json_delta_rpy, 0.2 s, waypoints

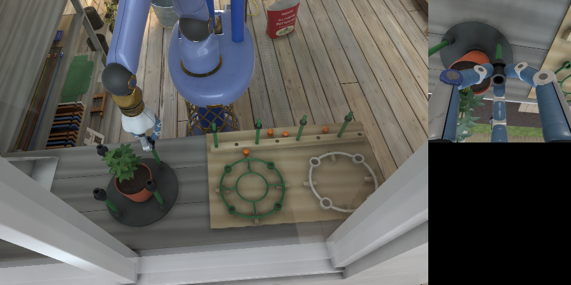R 443 -160 183, 0 0 -100, 36 93 0, 18, tips 0 -18 147, 14 8 146, -15 8 145. Base. Camera 920 60 887, -54 -3 -84, 5 100 -7

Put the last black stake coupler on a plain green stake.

{"arm": {"position": {"x": -0.2, "y": 0.0, "z": -1.2}, "rotation": {"roll": 0.0, "pitch": 0.1, "yaw": 0.0}, "grip": 0.18, "thumb": {"thumb_x": 0.0, "thumb_y": -4.0, "thumb_z": -1.0}, "index": {"index_x": 4.0, "index_y": 2.0, "index_z": 0.0}, "middle": {"middle_x": -4.0, "middle_y": 2.0, "middle_z": 0.0}}, "base": {"forward": 0.1, "left": -0.1, "turn_left": 0.0}}
